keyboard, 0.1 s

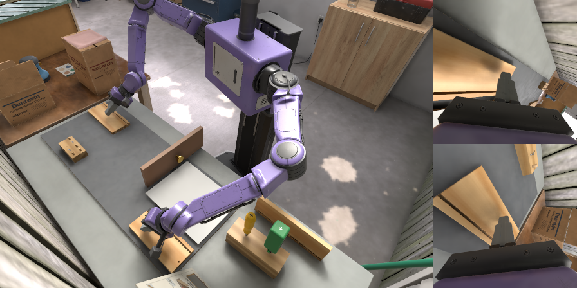R -478 806 923, -68 67 -31, -61 -74 -28, 0. L -200 808 365, -61 76 23, -71 -65 27, 0. Base. Camera 1624, 3 74 67, 100 -4 0

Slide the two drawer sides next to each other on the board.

R> f5 L> f5
